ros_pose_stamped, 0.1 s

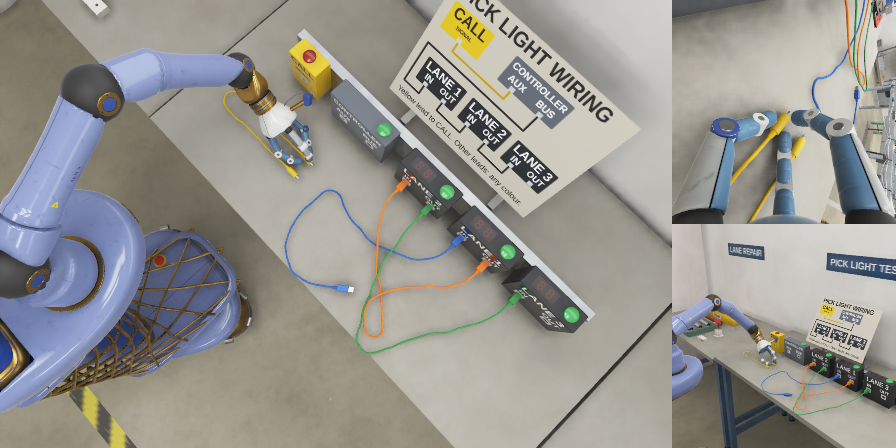R 619 -126 20, 0 -77 -64, -86 -32 39, 21, tips 0 -18 146, 16 9 147, -16 10 146. Base. Camera 426 -451 1143, 11 13 -98, 72 -69 -1
pose: {position: {x: 0.6187, y: -0.1258, z: 0.0203}, orientation: {x: 0.785, y: -0.451, z: 0.212, w: 0.368}}
gripper: {position: 0.0206}
thumb: {thumb_x: 0.0000, thumb_y: -0.0181, thumb_z: 0.1465}
index: {index_x: 0.0159, index_y: 0.0090, index_z: 0.1466}
middle: {middle_x: -0.0158, middle_y: 0.0097, middle_z: 0.1463}
base: {forward: 0.0000, left: 0.0000, turn_left: 0.000}

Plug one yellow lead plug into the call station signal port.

pose: {position: {x: 0.6193, y: -0.1258, z: 0.0179}, orientation: {x: 0.786, y: -0.450, z: 0.213, w: 0.367}}
gripper: {position: 0.0202}
thumb: {thumb_x: 0.0000, thumb_y: -0.0174, thumb_z: 0.1467}
index: {index_x: 0.0158, index_y: 0.0087, index_z: 0.1465}
middle: {middle_x: -0.0158, middle_y: 0.0096, middle_z: 0.1463}
